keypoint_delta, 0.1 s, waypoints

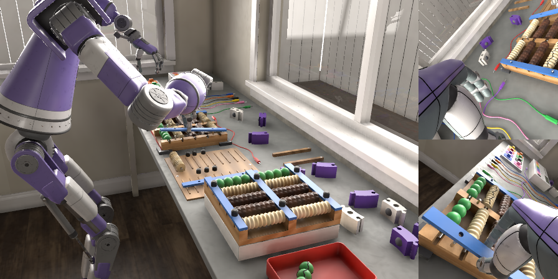R -81 537 1372, 0 100 0, -32 0 95, 6, tips 15 31 124, 16 60 125, 6 44 64, -10 42 56. L -266 415 1755, 0 100 0, -98 0 20, 61, tips 15 -9 124, 21 -85 125, 4 -85 125, -12 -85 122. Base. Camera 611, 0 39 92, 100 1 0

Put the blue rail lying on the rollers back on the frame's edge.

R500513499498500508502500496t502518494i503483494m500500500r500499500 L501500500494499502502500500t500501500i500500500m500499499r500501501 B500500500
